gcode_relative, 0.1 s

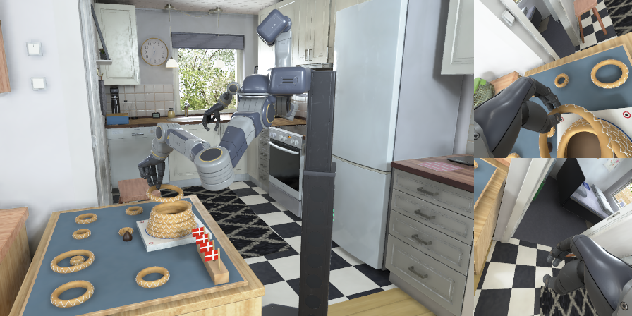R 457 -385 291, 1 0 -100, 98 20 1, 23, tips 15 28 124, 24 66 125, 6 65 125, -10 40 66, -22 39 60. L 450 226 169, 0 -1 -100, -89 46 -1, 8, tips 15 -35 124, 24 -57 125, 7 -58 125, -11 -43 56, -22 -42 51. Base. Camera -175 1310 547, 27 -94 -22, -96 -28 -1

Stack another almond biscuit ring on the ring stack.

T1 G91 G1 X0.0 Y0.0 Z0.0 A0.0 B0.0 C0.0 S22.8
T2 G91 G1 X-5.9 Y4.8 Z-2.4 A0.0 B0.0 C0.5 S0.0
